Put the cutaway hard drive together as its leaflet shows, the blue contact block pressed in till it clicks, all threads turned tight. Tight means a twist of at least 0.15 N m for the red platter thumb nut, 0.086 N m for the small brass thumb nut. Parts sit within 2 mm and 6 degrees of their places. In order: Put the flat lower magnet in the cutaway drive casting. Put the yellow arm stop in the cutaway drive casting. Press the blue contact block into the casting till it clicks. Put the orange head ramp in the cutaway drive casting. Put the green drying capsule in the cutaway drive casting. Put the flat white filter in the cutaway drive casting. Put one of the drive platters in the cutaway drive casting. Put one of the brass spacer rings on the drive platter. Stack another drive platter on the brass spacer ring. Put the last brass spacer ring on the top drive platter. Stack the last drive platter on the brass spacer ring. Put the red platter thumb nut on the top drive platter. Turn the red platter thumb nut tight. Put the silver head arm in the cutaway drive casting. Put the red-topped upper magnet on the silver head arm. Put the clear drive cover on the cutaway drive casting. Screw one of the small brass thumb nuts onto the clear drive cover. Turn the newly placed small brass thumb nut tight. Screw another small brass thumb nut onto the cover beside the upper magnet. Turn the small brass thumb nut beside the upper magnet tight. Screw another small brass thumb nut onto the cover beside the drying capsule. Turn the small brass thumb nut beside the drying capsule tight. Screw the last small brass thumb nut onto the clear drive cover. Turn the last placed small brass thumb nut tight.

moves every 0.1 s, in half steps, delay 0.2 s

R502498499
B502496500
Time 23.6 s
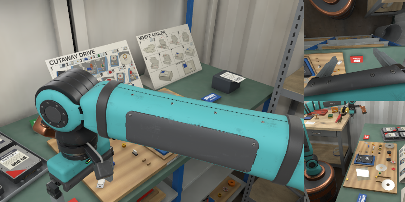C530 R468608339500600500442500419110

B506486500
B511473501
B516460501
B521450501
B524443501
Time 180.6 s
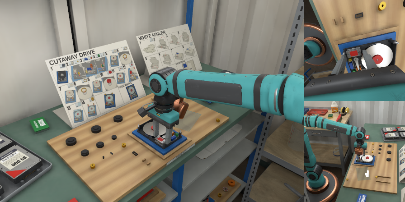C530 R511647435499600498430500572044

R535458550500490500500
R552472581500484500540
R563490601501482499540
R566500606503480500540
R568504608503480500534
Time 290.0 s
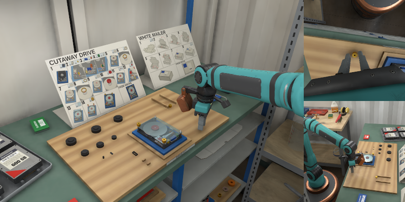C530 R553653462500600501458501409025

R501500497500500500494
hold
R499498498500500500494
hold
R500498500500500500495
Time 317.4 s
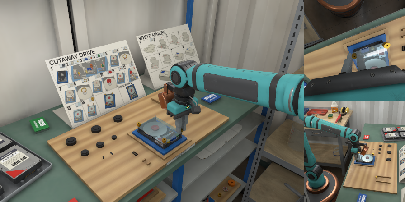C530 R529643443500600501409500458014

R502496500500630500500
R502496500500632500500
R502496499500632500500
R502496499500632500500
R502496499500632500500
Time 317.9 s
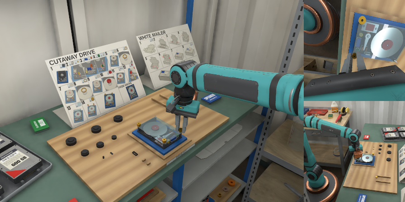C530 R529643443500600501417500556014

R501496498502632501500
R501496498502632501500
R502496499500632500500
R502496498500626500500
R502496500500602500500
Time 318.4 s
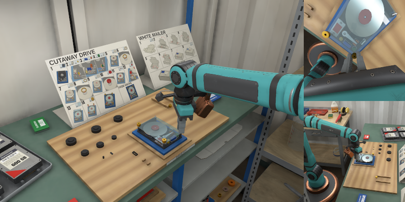C530 R529643444500600501505499600014

R502496499500570500500
R502496499500536500500
hold
hold
hold
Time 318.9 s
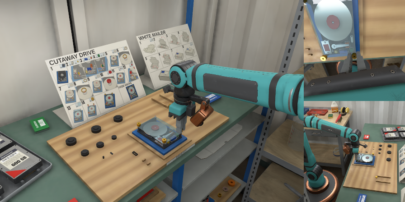C530 R529643444501600501562499578014

R502496499501500502510
R502496499500500500507
hold
R502498499500500500500
R502498499500498500500
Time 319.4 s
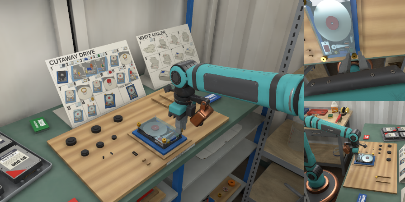C530 R529643444500600501563499578021

R502498499500484500500
R500500497500464500500
R499500498500428500500
R501498497500396500500
R502498499500374500500
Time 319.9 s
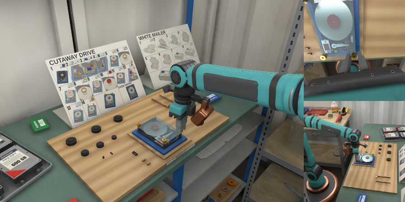C530 R529643444500600501552499586021

R502498499500368500500
R502498498500366500500
R500498498500366498500
R501498498501366498500
R501498498500368500500
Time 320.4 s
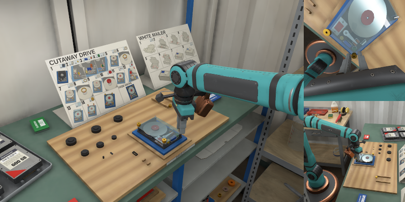C530 R529643444500600500449500586021

R501498499500368500500
R502498499500366500500
R502498499500366500500
R502498498500366500500
R502498498500368500500
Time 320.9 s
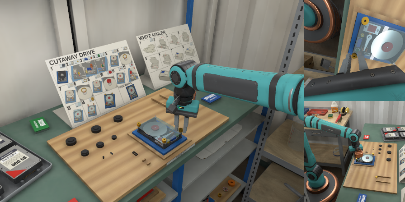C530 R529643444501600501400501510021

R500498498500368500500
R501498498500366500500
R501498498500366500500
R501496499500366500500
R502496499500368500500
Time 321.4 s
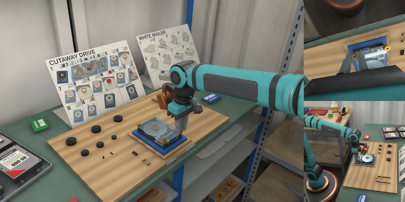C530 R529644444500600501442501419021

R502498499499368498500
R502498498500366498500
R500498498498366498500
R501498498498366499500
R501498498498368499500
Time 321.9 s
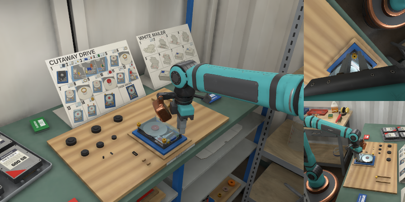C530 R529643444500600501541501409021

R501498499500368500500
R502498499500374500500
R502498499500388500500
R502498500500426498500
R500498498500464498500
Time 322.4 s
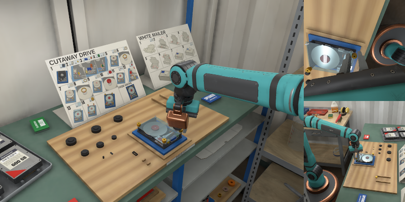C530 R529643444500600501599500487021

R500498498
R500498498500500500494
hold
hold
R502498498500500500495
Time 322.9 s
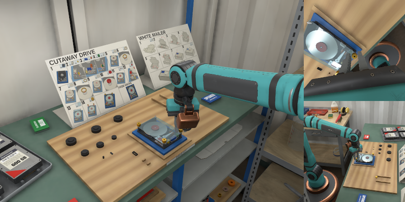C530 R529643444501600501599499511015

hold
R502498498500500500495
R502498498500508500500
R502498498500546500500
R500498498500588500500
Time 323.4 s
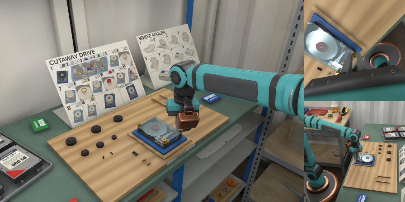C530 R529643444500600501600499510014

R502498498502620502500
R502498498502630502500
R502498499501632502500
R502498499501632502500
R501498499501630501500
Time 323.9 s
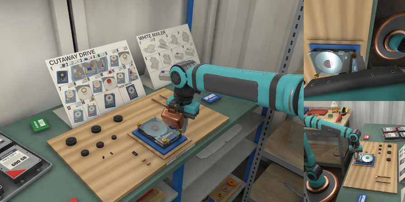C530 R529644444501600501573500432014

R501498498502630501500
R501498498502632501500
R500498498502632502500
R500498498502632502500
R502496500502630502500
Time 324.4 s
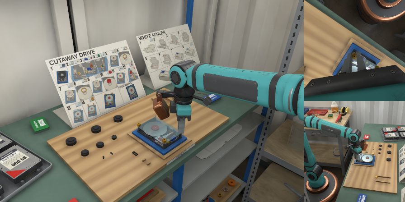C530 R529644444500600500470501405014

R502496499501632502500
R502496499501632502500
R501496499501632501500
R501496498500630500500
R501496498500630500500
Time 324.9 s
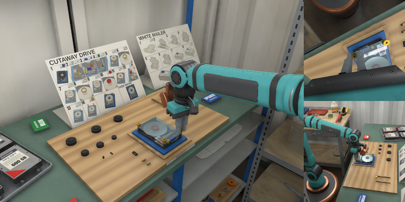C530 R529644443500600501406500467014

R502496500500632500500
R502496500500632500500
R502496499500632500500
R502496499500632500500
R502496499500626500500
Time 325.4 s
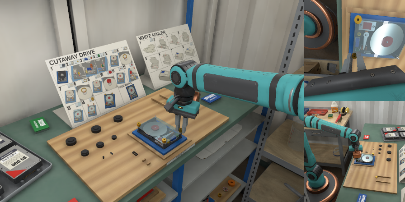C530 R529644443500600500423500563014

R501496498500602500500
R501496498500570500500
R501496498500538500500
hold
hold
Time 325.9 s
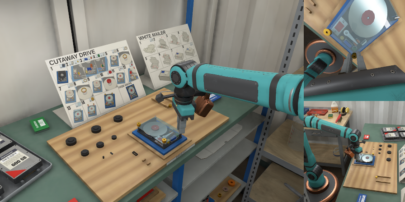C530 R529644444500600501482499598015

hold
R502498498500500500510
R502498498500500500506
hold
R500498500
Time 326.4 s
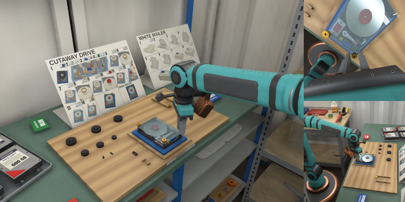C530 R529644444500600500484500599021

R500494500
R500478498
R500460500502494500500
R499450518502466500500
R497456540500432500504
R497476561498404500500
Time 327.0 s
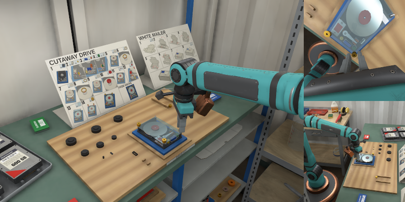C530 R529638444500600501478499598021

R495494568499392497500
R495506568501388498500
R495510567503386500500
R497514566501386501500
R497514568500386500500
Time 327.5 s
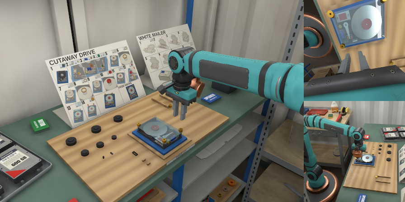C530 R527636458501600500419500559025

R496514568500386500500
R495512568500386500500
R495512568500386500500
R496512568502386500500
R495514566502386501500
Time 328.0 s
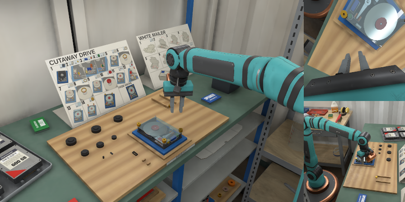C530 R526639473500600500403500474025

R496512567500386500500
R495512567501388498500
R495512569502388499500
R494512567500386500500
R496512567500386500500
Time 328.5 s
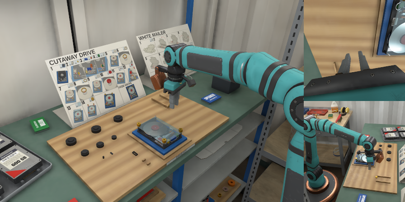C530 R525643489500600501459501409025

R496514563500394500500
R497514554500406500500
R497514538500432500500
R498514523500458500500
R498508508
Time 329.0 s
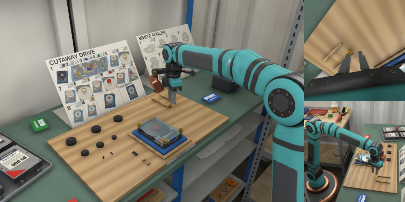C530 R524646504500600500539500408025

R500502500
hold
hold
hold
R499510497
R498520496
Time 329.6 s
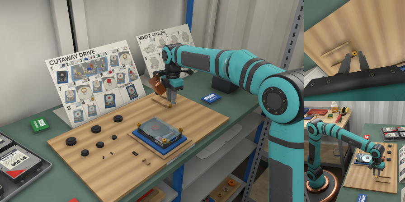C530 R524648506500600500550500413025

R498526496
R499522497
R501514498
R501508498
hold
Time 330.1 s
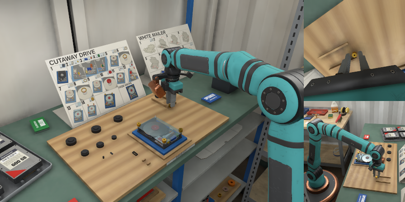C530 R523653506500600500550500413025

R499500497500500500494
hold
R499498497500500500494
R501496498
R501496498503500499495
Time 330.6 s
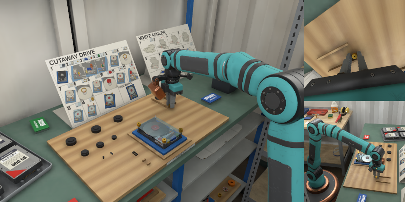C530 R523654506500600500550500413015

hold
R499494497500500500495
R499486497
R500472496500498500500
R496452486500490500500
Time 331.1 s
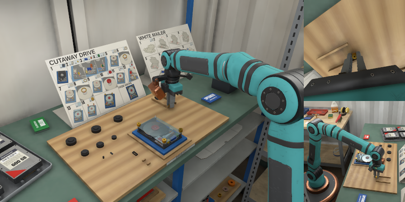C530 R523654506500600501550500413014

R489436471500480500500
R473440440500456500500
R459454412500434500500
R450470396500420500500
R450480395500418500500
